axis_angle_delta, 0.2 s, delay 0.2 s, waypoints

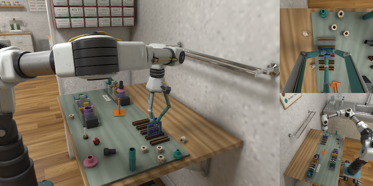R 602 -286 879, 0 0 -100, -87 50 0, 2, tips 0 -6 199, 5 2 199, -9 6 200. Base. Camera 186 -972 1332, 41 83 -38, 90 -44 0

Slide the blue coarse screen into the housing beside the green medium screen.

position: -2.6 5.1 4.1; gripper: 0.0; thumb: 0.0 0.9 -0.3; index: -1.2 -0.5 -0.5; middle: 1.4 -1.0 -0.6
base: 0.0 0.0 0.0
